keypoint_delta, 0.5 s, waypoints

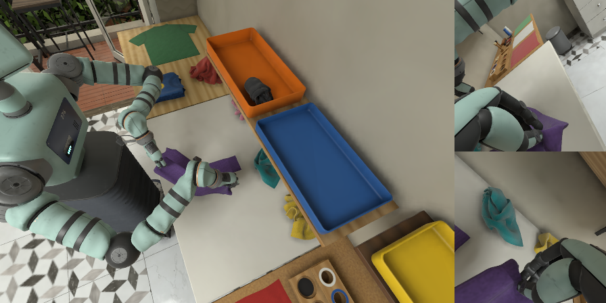R 12 768 302, 2 100 1, 98 -2 21, 0, tips 14 37 102, 18 48 105, 4 46 104. L -264 766 388, 2 100 -2, -70 3 71, 0, tips 13 -36 103, 19 -46 105, 4 -46 104. Base. Camera 1696, 1 86 51, 100 -1 0

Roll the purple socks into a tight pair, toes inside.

R503505568499501498498501502t501512495i499488495m500497499 L493506537497500500499500503t502487494i498509496m500503498 B500500500
